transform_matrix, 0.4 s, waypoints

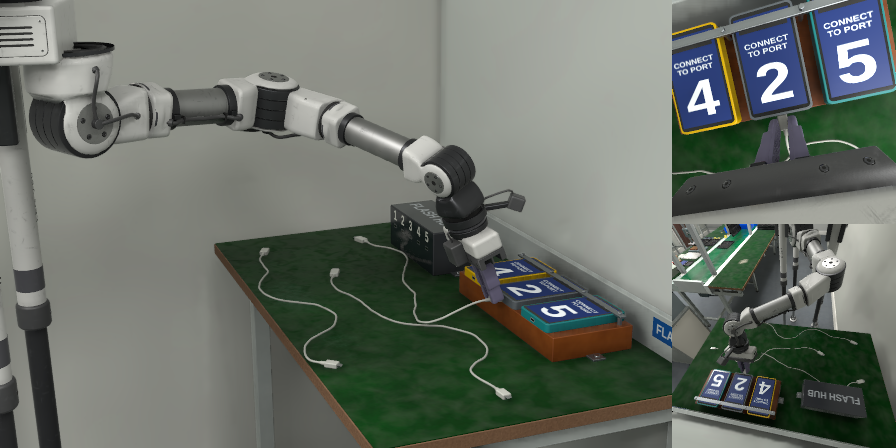R 876 -19 797, 35 8 -93, 23 -97 0, 12. Base. Camera 479 -1587 1403, 9 95 -29, 99 -10 -2
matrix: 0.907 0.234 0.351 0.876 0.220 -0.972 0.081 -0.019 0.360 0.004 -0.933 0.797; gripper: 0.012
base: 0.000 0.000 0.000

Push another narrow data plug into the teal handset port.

matrix: 0.909 0.233 0.345 0.874 0.220 -0.972 0.079 -0.020 0.354 0.004 -0.935 0.797; gripper: 0.027
